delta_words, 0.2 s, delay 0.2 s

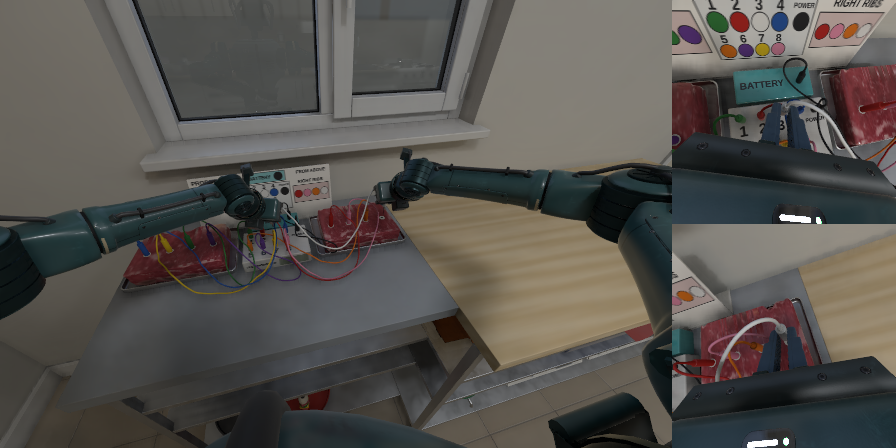R 145 393 595, -11 72 68, 99 0 16, 11. L -180 410 531, 7 76 64, 99 -1 -10, 11. Base. Head -14 39. Camera 514, 0 63 78, 100 0 0

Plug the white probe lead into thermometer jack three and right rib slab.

R left 1 down 2 away 5 tipaway 0 close 11 L down 21 away 2 tipaway 0 close 11 B500500500
